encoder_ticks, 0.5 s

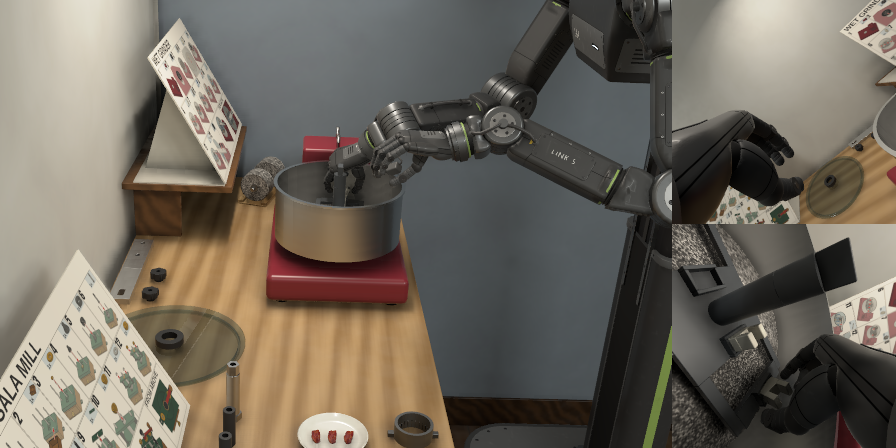R joints 23 -2 -35 73 -29 -73 29, 556 -87 149, 1 -43 -90, 100 2 0, 24, tips 12 14 104, 12 65 105, 5 37 62, -9 34 54, -18 33 47. L joints -9 27 -10 125 -9 -43 34, 501 230 302, 57 0 -82, -82 0 -57, 22, tips 12 -22 104, 18 -57 106, 3 -57 106, -11 -58 102, -23 -59 92. Torso joints 922. Base. Camera 639 1555 795, -4 -91 -40, -100 2 5
2305,2028,1651,2881,1723,1214,2381,24,12,14,104,12,65,105,5,37,62,-9,34,54,-18,33,47,1940,2358,1937,3475,1948,1557,2440,22,12,-22,104,18,-57,106,3,-57,106,-11,-58,102,-23,-59,92,922,0,0,2048

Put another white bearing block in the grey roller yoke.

2309,2027,1653,2879,1725,1214,2378,24,12,14,104,12,65,105,5,37,62,-9,34,55,-17,33,50,1940,2357,1937,3475,1948,1557,2440,22,13,-22,104,18,-56,106,3,-57,106,-11,-58,102,-23,-59,92,922,0,0,2048
